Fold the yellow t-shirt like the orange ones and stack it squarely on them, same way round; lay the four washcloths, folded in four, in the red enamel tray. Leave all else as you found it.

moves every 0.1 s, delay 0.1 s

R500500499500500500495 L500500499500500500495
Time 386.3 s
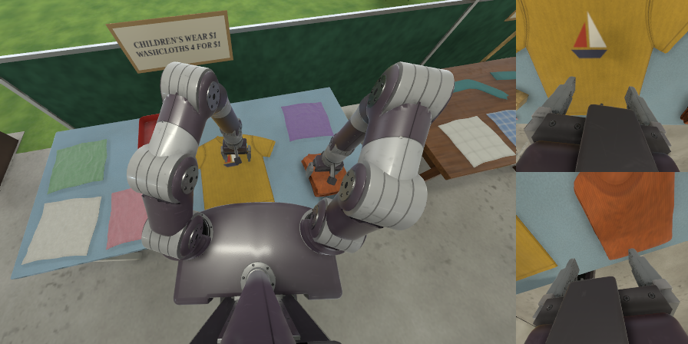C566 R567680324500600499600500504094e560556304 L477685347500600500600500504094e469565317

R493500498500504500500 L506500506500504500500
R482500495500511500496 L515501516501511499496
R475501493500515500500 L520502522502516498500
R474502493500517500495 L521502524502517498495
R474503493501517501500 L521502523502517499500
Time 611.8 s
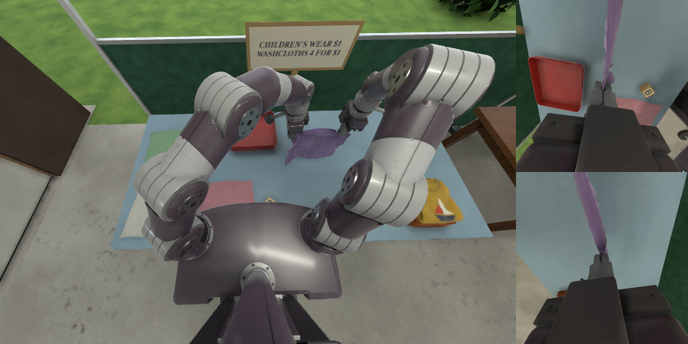C566 R584649356501600509496491600002e562548300 L534649354509599510504510401006e489560301

hold
hold
hold
hold
R505501486499500499500 L503501485499500501500
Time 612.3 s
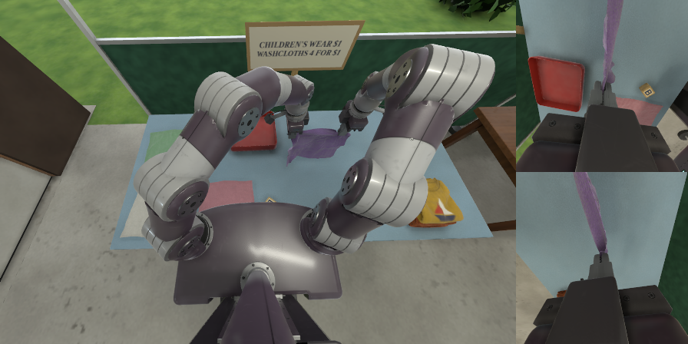C566 R584649356501600509496491600002e562548300 L534649354509599510504510401006e489560301

R508503472497500499500 L507503471498500502500
R509504465496500500500 L509504465497500502500
R508505466496500500500 L509506466497500502500
R507507469496500500500 L508507469496500502500
R506508471496500500500 L506508471496500502500
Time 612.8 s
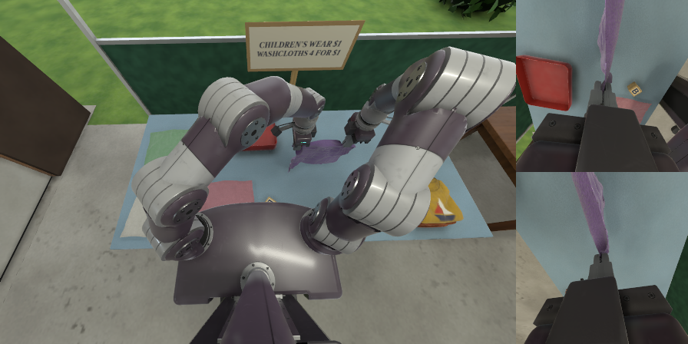C566 R587651342500600504497496600002e563546295 L538651340505600507504507400006e492558296

R506509471497500500500 L506510471
R506510471 L505511471
R506511472 L505512472
R505513474 L504514473
R504514481 L503515479
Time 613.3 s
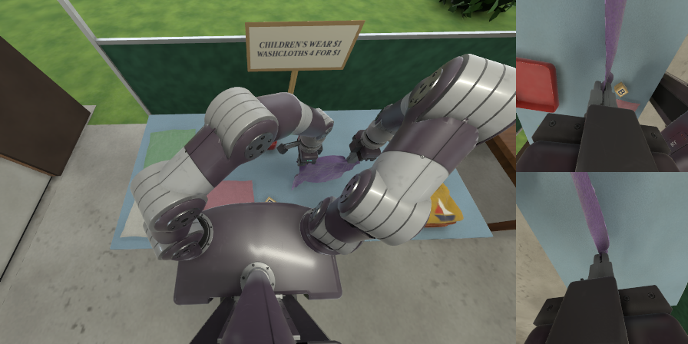C566 R590656327499600501497499600002e565546290 L542656326504600504504504400006e495558291

R503514488 L502514487
R501513499 L500514498
R500512509 L498514509
R499513518 L497514518
R499514523 L498514523
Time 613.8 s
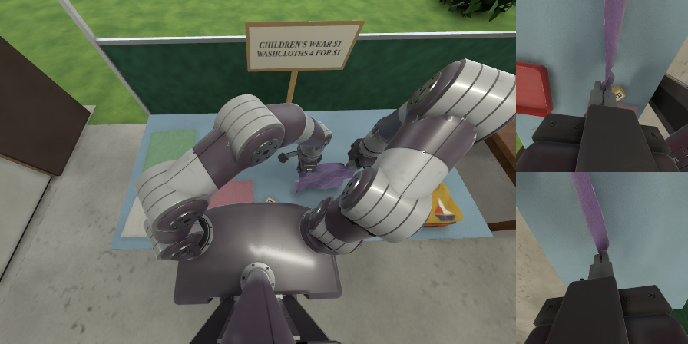C566 R591663326500600500496500600002e568549292 L543663324504600504504503400006e497561290

R499516525 L498517524
R499518525 L498519524501500499500
R499521525502500499500 L498522525502500498500
R499523526 L498524525
R498524527 L497525526502500499500
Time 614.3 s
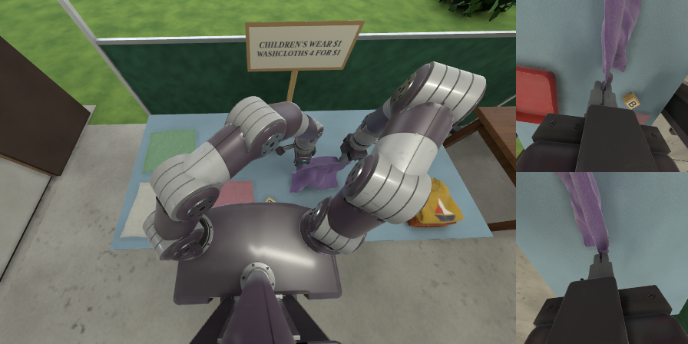C566 R591673338500600501496499600002e571557303 L542673337505600504504504400006e500570299

R499523526 L498524526502500498500
R499522525502500499500 L498523524503500498500
R499522524503500499500 L498523524504500497500
R499522524503500499500 L498523523504500497500
R499522523503500498500 L497523523504500497500
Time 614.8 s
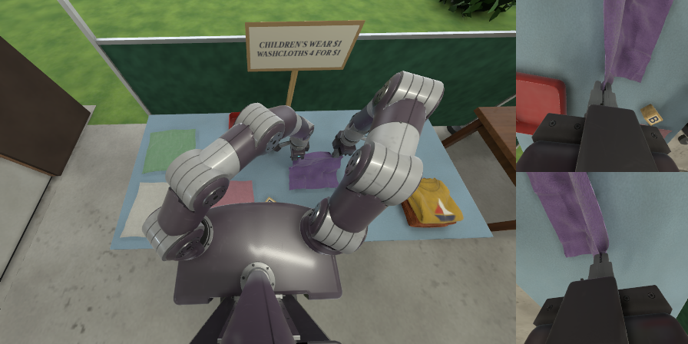C566 R590686352501600503496497600002e573569315 L542686350508599508504508400006e501581307

R499521523503500498500 L497522523504500497500
R499521523503500499500 L497522522504500497500
R499521523503500499500 L498522522504500497500
R499520523503500498500 L498521522504500497500
R499520524 L497521524504500497500
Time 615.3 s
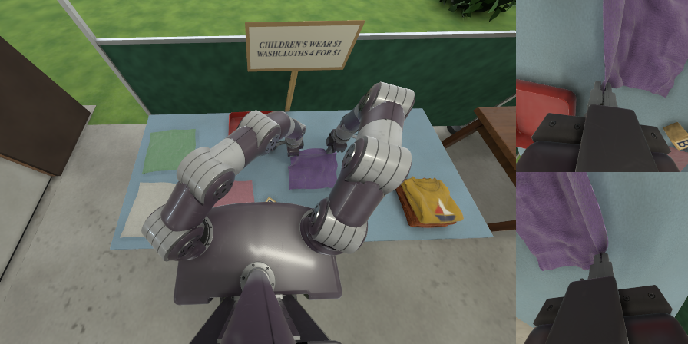C566 R590697364502600506496494600002e573581323 L542697362512598514504514401006e501593314

R500520525503500499500 L497522525504500497500
R500521526 L497522525505500498500
R499520525503500499500 L497521524505500498500
R499516520503500498500 L498516520504500497500
R500510516503501499513 L497511515504500497510
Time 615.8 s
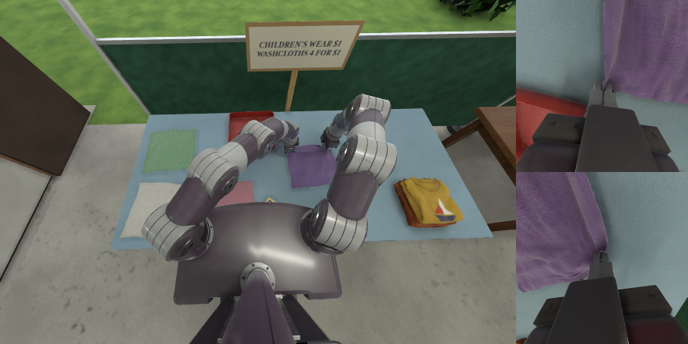C566 R589708376503599510496491599002e573595330 L541708375515597521505520402006e500608319

R501504510 L497505509503499498509
R501500505501500499525 L498501505502499499521
R500497503 L499497503501500500500
R500495503501500499505 L498495503500500500505
R501489505 L497488505500500500500
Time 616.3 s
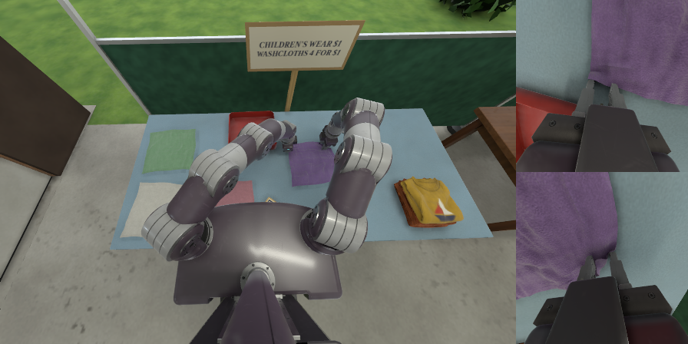C566 R590710381504599511496489599035e572599332 L540710379517596524506523403035e498612321

R500481507500500500505 L498481507501500500506
R500470510 L498471510
R500465511 L498466511
R500476507 L498477507
L499491502
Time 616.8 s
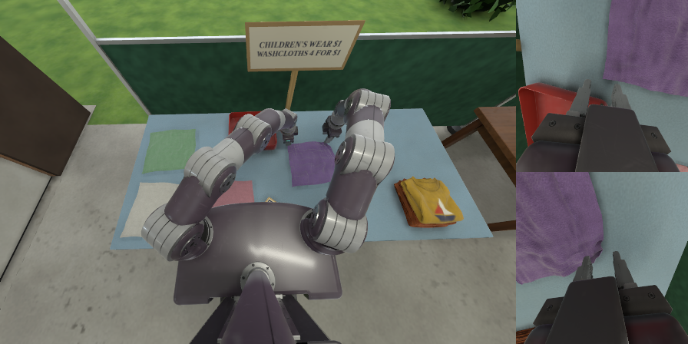C566 R590697386504599512496488599040e571593332 L540697384517595525506524403041e497605322

hold
R499500499
R500499497 L500501497500500501500
R505500488499499501500 L502501486497499502500
R510503479498499501500 L506502475494499504500
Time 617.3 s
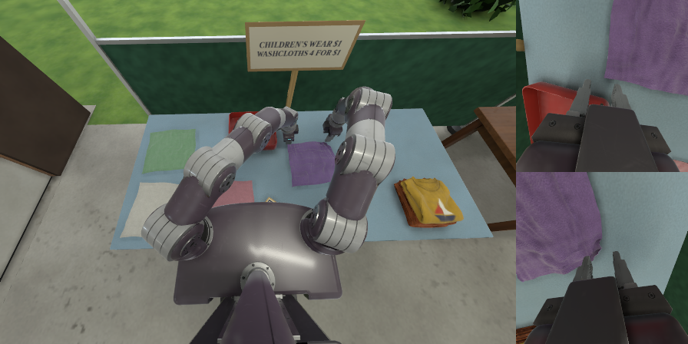C566 R591696385504599511496489599040e571591331 L540696383516596524506523403041e497604322

R512505474497499501500 L507504470492499505500
R512506473496499501503 L506507470491499505500
R510507475496498501500 L505508471491499505500
R509508476496498501500 L505508472492499505500
R507510476497498501500 L505510473493498504500
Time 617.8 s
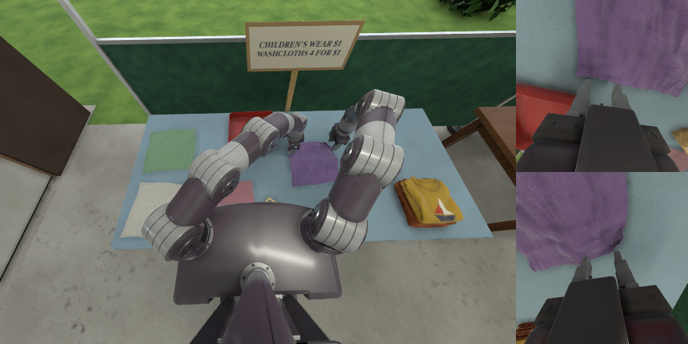C566 R597699372501600506494494600043e576589328 L543699368507599510506509401041e502604318

R506511477497498500500 L504512473494498504500
R505513478497498500500 L504513474495499504500
R504514479497498501500 L503514477496499503500
R502510487 L502510486
hold
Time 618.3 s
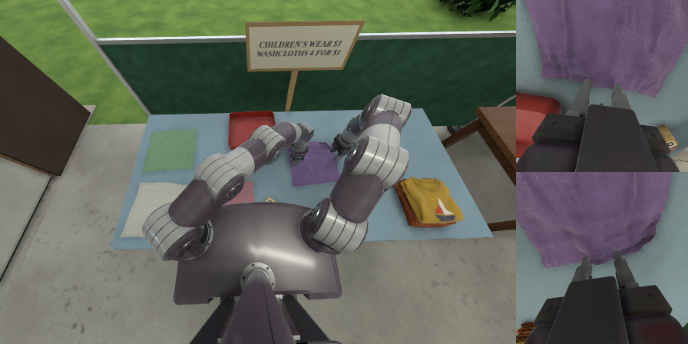C566 R600706361499600500490500600043e580591326 L546706356500600501509501400041e506608315

L499500499500500500500
R499499499
R500500498 L500500499
R500505496 L502505498
R499511493 L503511498
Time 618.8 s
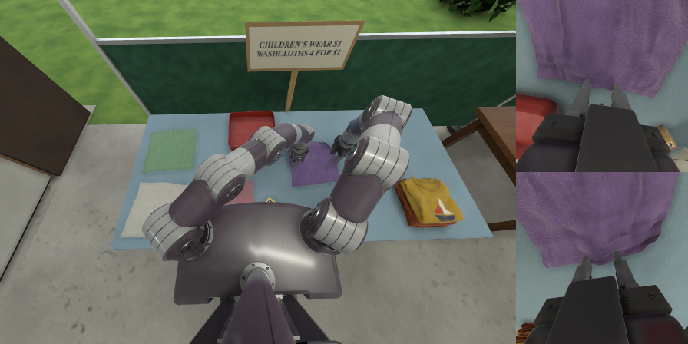C566 R600707361500600500490500599043e581592325 L546706355500600500509500400041e507609315

R499513493 L503513498
R499512495 L502512499
R499510498 L501510499
R499509499 L500508499
R499508499 L500507499
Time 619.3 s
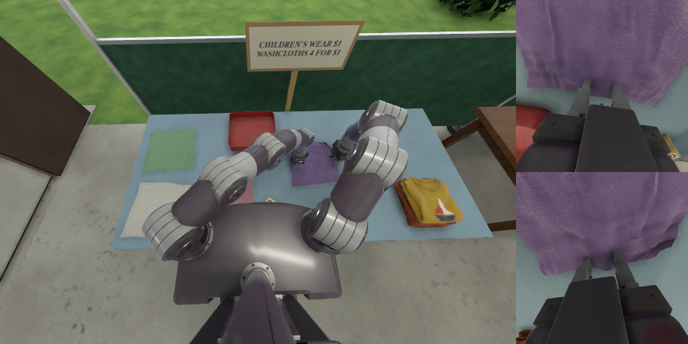C566 R600713358500600500490500600043e582596326 L547713355500600500509500400041e508615314

R499505499500499499497 L499506500
R499505499 L499505500
hold
hold
hold
hold
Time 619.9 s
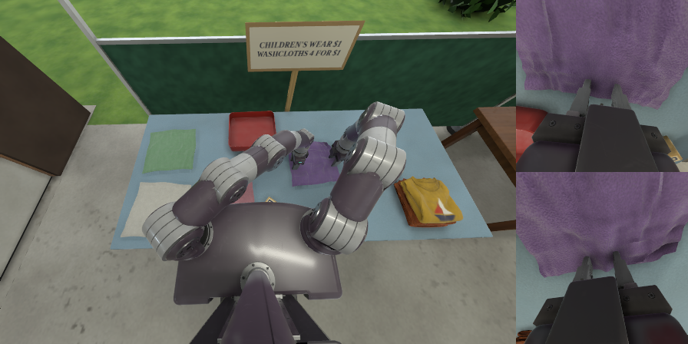C565 R600714359501600500489500599040e582598327 L548714356500600500509500400041e508618315

R499505500501500501496 L499505499500500500495
hold
L500505500
hold
R498505500500500500494 L500505500500500500495
hold
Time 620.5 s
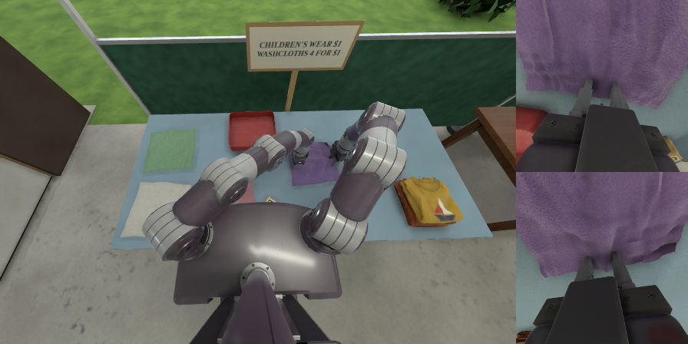C565 R600714359500600500489500599037e582598327 L548714356500600500509500400036e508618315

hold
hold
R498505500501500501496 L499505499500500500496
L500505499
R498505499
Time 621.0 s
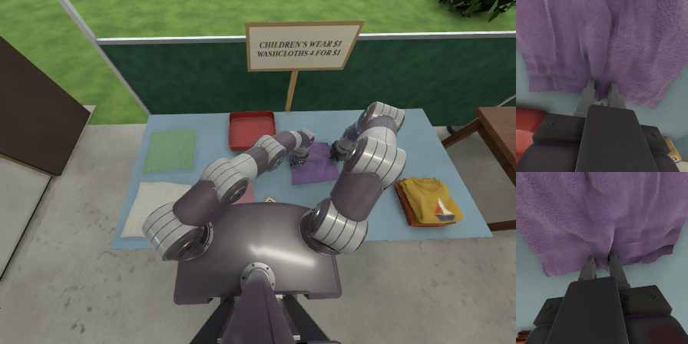C565 R600714359500600500489500599027e582598327 L548714356500600500509500400028e508618315

hold
R498505499500500500495 L499505499500500499494
hold
L499505500
hold
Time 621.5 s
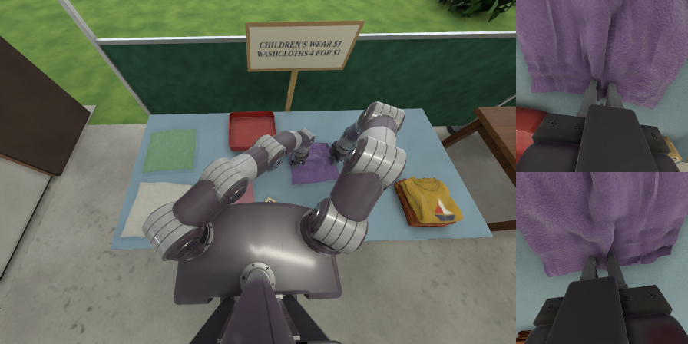C565 R600714359501600500489500599022e582598327 L548714356500600500509500400022e508618315

R498505500500500501495 L499505500500500500496
hold
R498505499 L500505499
hold
R498505499501500500495 L499505499500500500495
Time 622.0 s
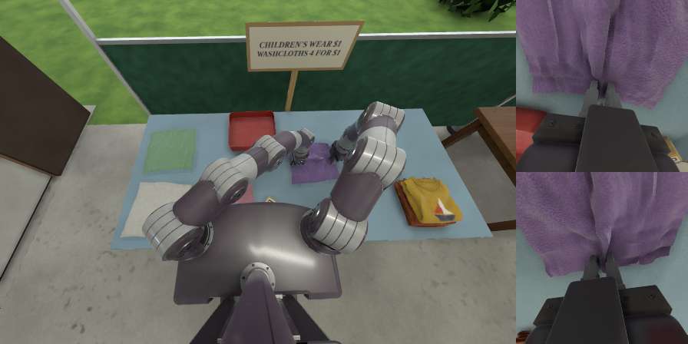C565 R599714359500600500489500599018e582598327 L549714356500600500509500400018e508618315

L499505499
R498505499500500501500
hold
R498505499500500501494 L500505499500500500494
R497505499500500500494 L500505499500500500494
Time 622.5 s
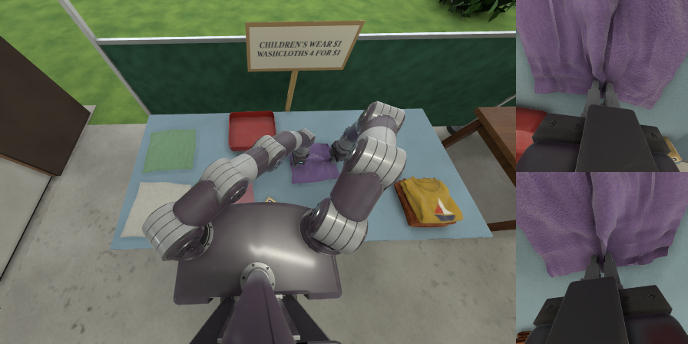C565 R599714359500600500489500599013e582597327 L549714356500600501509501400013e508618315

R497505499500501500495 L500505499
R497505499500500501495
R498505499500500501500
hold
hold
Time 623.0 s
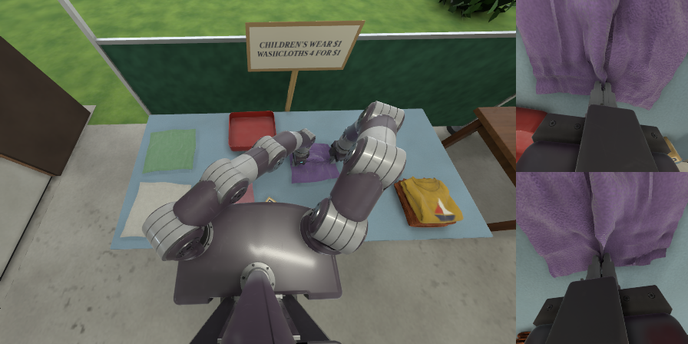C565 R599714359500600500489500599008e582597327 L549714356500600501509501400005e509619314

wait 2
R499499499 L499500499
R499493499 L499494499
R499486499 L500487499500500500495
R499482498 L500482499
R499480499 L499480499
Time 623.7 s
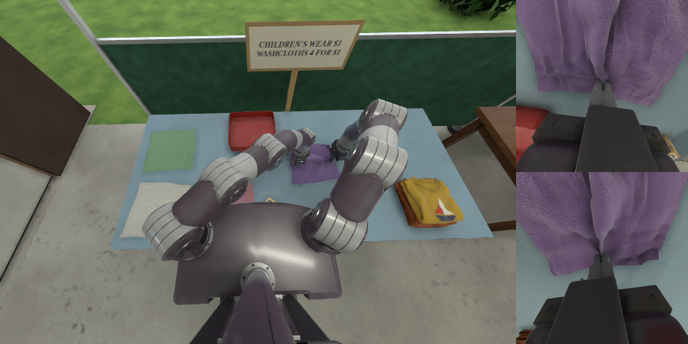C566 R598711358500600500490500599003e581594325 L549711355500600500509501400004e508615314

R499479500 L499479500
R498476499 L498476499
R496473498500501500500 L496473498
R493469497500502500500 L493469498500501500500
R491467496 L491468498
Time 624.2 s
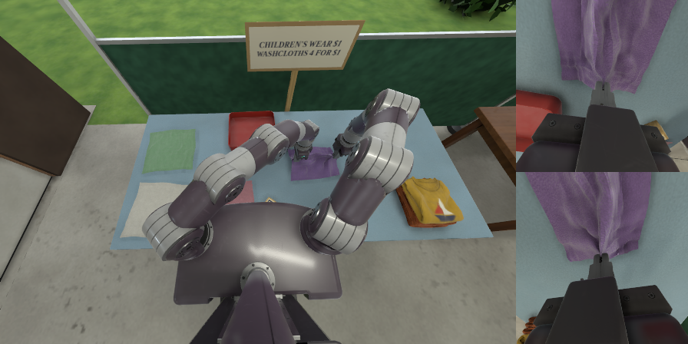C566 R598699358500600501490499600003e579584323 L548699355500600501509501400002e507603313

R490468496500501500500 L490468497
R488472495499502500500 L488472496499501500500
R484477494 L484476495
R479482492500501501500 L479482493500501500500
R472485488500501501500 L472484489
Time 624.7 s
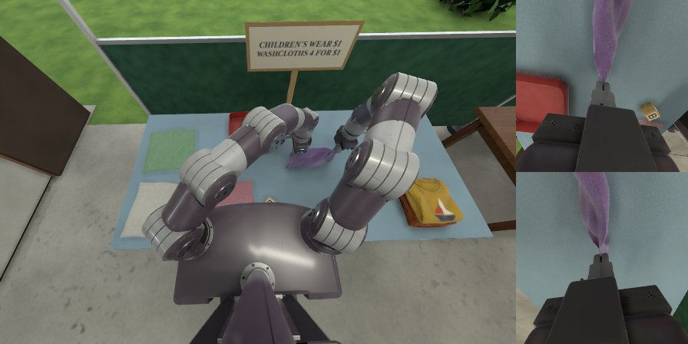C566 R592683356501600500493500600003e573571318 L542683354500600500507500400002e503587312

R466486484500501500500 L466486485500501501500
R462488481500501500500 L462487482
R461490478499502501500 L461490481499502501500
R464493477 L464493479
R468496477 L468496478
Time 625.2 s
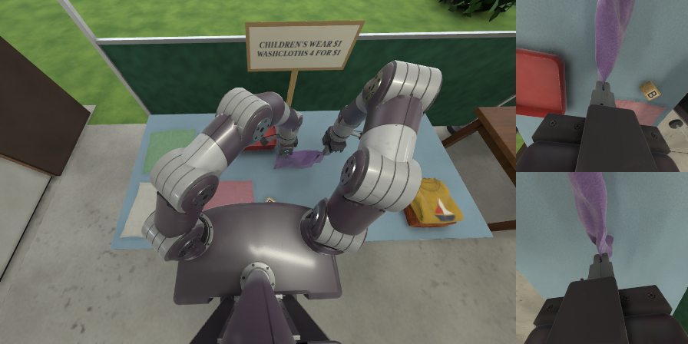C566 R575676348500600500496500600003e563560311 L525676346500600500505500400002e493571307

R473500476498501501500 L473499476498501502500
R477503474496501501500 L478503474497501503500
R481507471495500501500 L482506472497500503500
R485508472496500501500 L485507471496500503500
R491505481497500501500 L491505481
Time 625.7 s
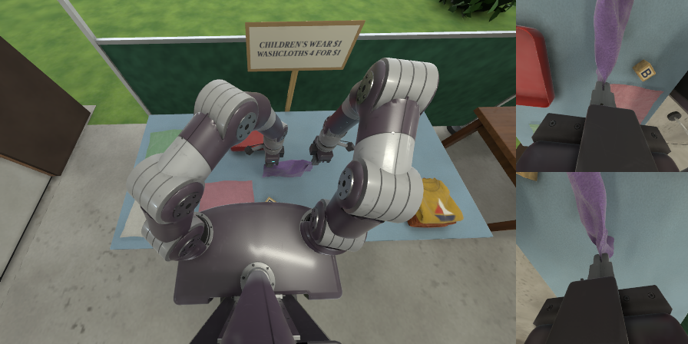C566 R562676335500600496497504600003e556556307 L512676333497600497504497400002e487563302

hold
R499501499 L499501499
hold
hold
hold
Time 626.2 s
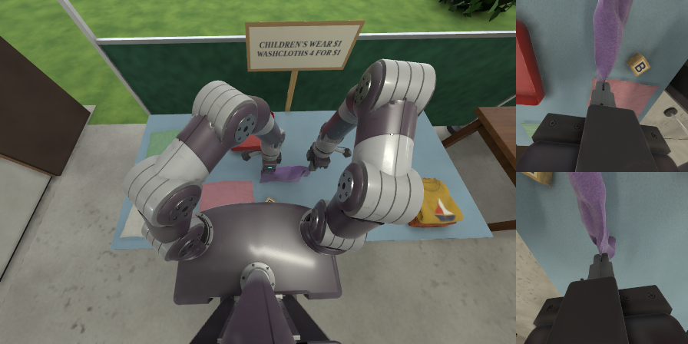C566 R559678330499600493497507600003e555556306 L509677328496600495504495400002e487563301

hold
hold
hold
hold
hold
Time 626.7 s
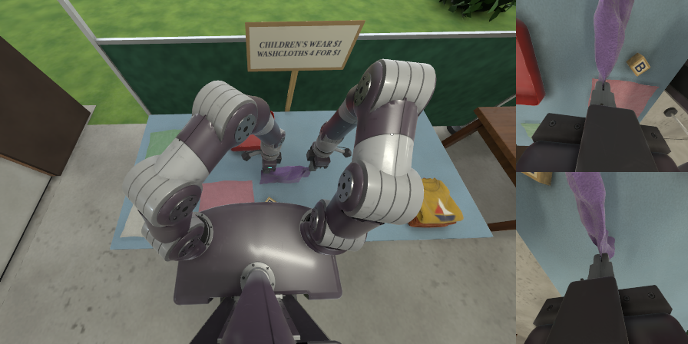C566 R559678330499600493497507600003e555556306 L509677328496600495504495400002e487563301

hold
hold
hold
hold
hold
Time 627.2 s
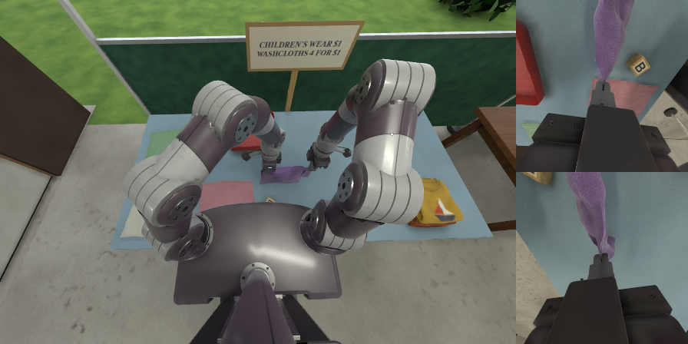C566 R559678330499600493497507600003e555556306 L509677328496600495504495400002e487563301

hold
hold
hold
hold
hold
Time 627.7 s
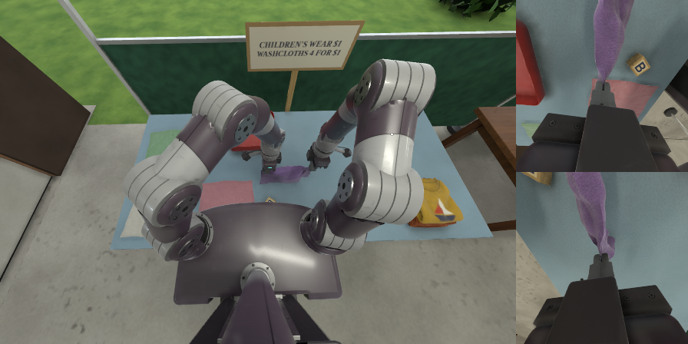C566 R559678330499600493497507600003e555556306 L509677328496600495504495400002e487563301

hold
hold
hold
hold
hold
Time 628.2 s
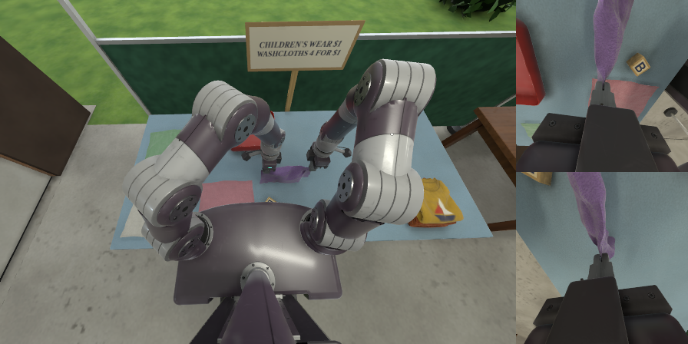C566 R559678330499600493497507600003e555556306 L509677328496600495504495400002e487563301

hold
hold
hold
hold
hold
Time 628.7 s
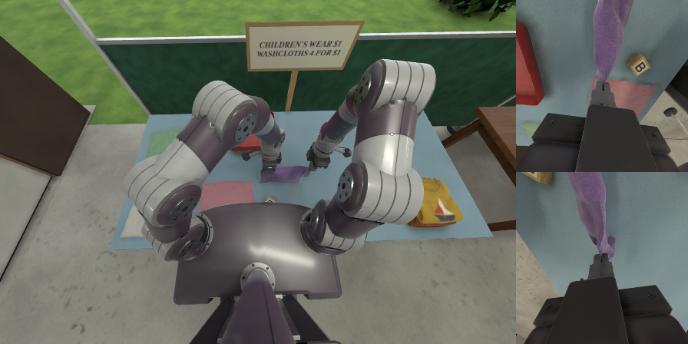C566 R559678330499600493497507600003e555556306 L509677328496600495504495400002e487563301

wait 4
R500501497 L500501497
R502507485499500500500 L499507485499500499500
R504513474498500499500 L498513474499500497500
R503515474498500499500 L498515474498500497500
R502513482498500499500 L498513482498500497500
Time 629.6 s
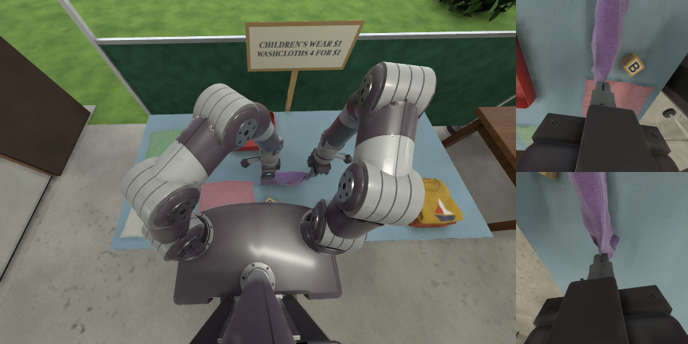C566 R560681323499600491497509600003e556557306 L509681321498600494504494400002e488563299

R501510494497500499500 L499510494497500498500
R500507504495500499500 L500507503496500499500
R499505511495500499500 L499506512496500499500
R499505516495500500500 L499505516496500499500
R499505519496500500500 L499505518496500500500
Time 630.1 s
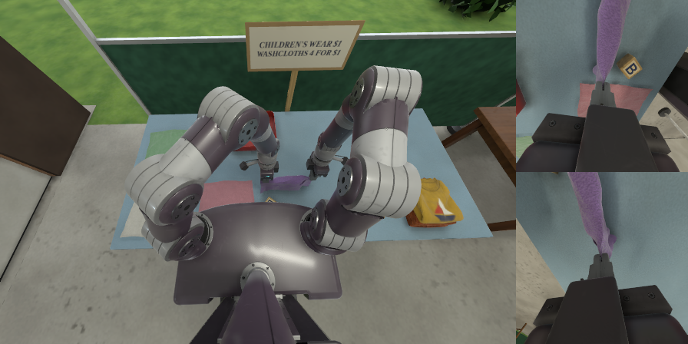C566 R561686323501599485497515599003e556562311 L509686322501599487503487401002e488567302

R499506519496500500500 L499506519497500500500
R499509519496500500500 L499509519497500500500
R499512518495500500500 L499512519497500500500
R499515518495500500500 L499516518497500500500
R499517519496500500500 L499518519497500500500
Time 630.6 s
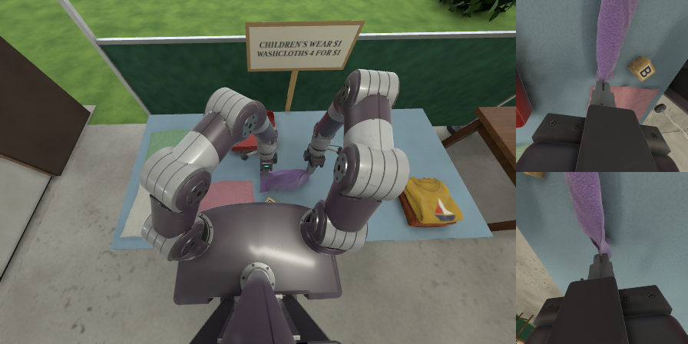C566 R560690333501597476497524597003e556570319 L508690332500598481503481402002e488574311

R499519518496500499500 L499519518496500500500
R499520518496500499500 L499520517496500499500
R499520516496500500500 L499520516497500499500
R499519515497500500500 L499519515498500500500
R499519514497500500500 L499519513498500500500
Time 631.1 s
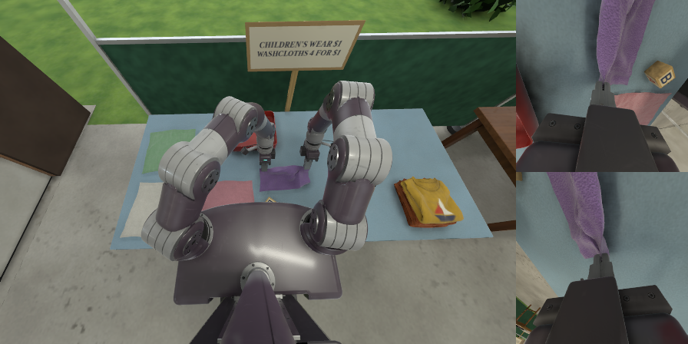C566 R560701343501595467497533594003e555583329 L508701341501596474503474404002e488588320

R499519512497500500500 L499519512498500500500
R499517511498500500500 L499517512498500500500
R500515511499500500500 L499515510
R500513509 L500513509
R499510507 L500511507
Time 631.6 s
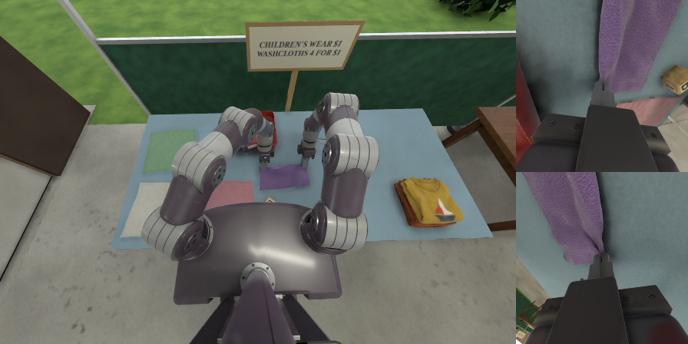C566 R560710350501593463497537593003e555596335 L508710348500595470503470405002e487601325

R499506504 L499506504
hold
hold
hold
R500500495500500500512 L500500495499500500513
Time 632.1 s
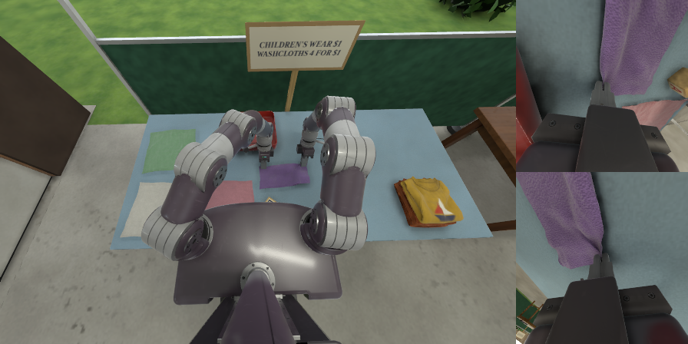C566 R560712352501593463497537593003e555600336 L508712350501596471503471404002e487605326

R500499491500500500527 L500499491499500500528
R500497491 L500497491
R500495494500500500504 L500496494500500500504
R500491499 L500492498
R500487502500500500504 L500488501500500500504
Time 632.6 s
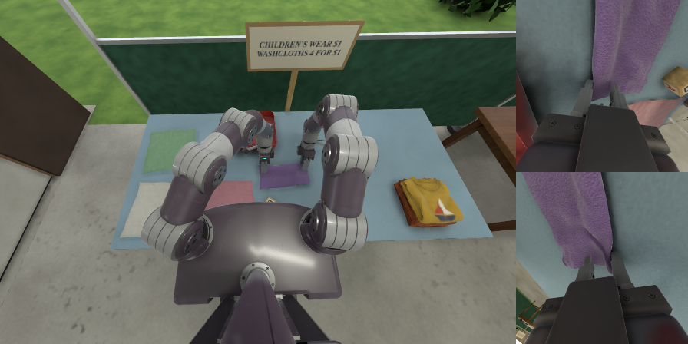C566 R560710349501593463497537593034e555598335 L508710347501595470503470405034e487602325

R499482505 L500482505
R499480508 L500479507
R499486506 L499486504
L499495501
hold
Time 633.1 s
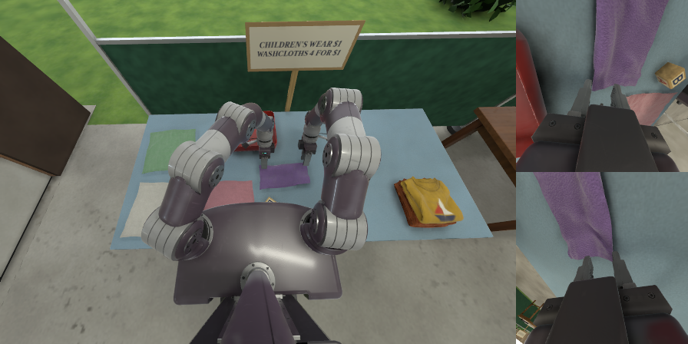C566 R560703352501593463497537593038e555592334 L508703349501595470503470405038e487597325

hold
R500498493503506498500 L503499500502506498500
R499496486506513497500 L507497502503512497500
R498495482507515497500 L509496501504515497500
R497495483506515497503 L510497501504516497500
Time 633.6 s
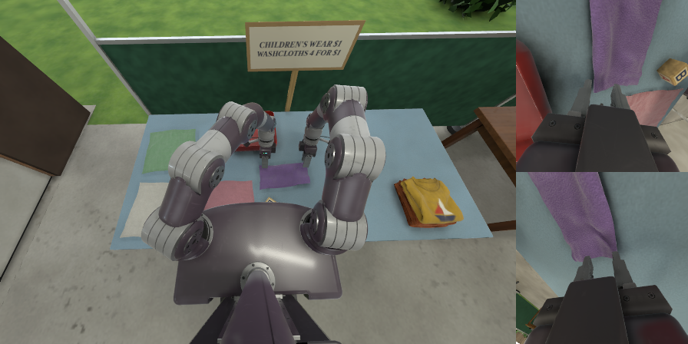C566 R559702348500595468509532594038e555588332 L510702350500596472492472404038e487596324

R497496484506515497500 L509498501504515496500
R496496484507516497500 L509498501503515496503
R495496483507516497500 L509499501504515497500
R495497483506515497500 L509499500504515497500
R494498484506515497500 L509499500504515496500
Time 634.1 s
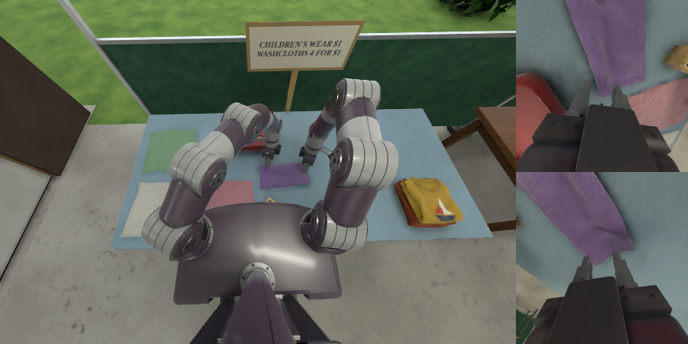C566 R558699340498598480537519591041e555579326 L515701351499598479463480409041e491595322

R494498485506515497500 L509499500504515496500
R494499484506515497500 L509500500503515497500
R493499484506515497500 L509500499503515497500
R493500484505515498500 L509500499503516497500
R493500485504516499500 L508500499503516497500
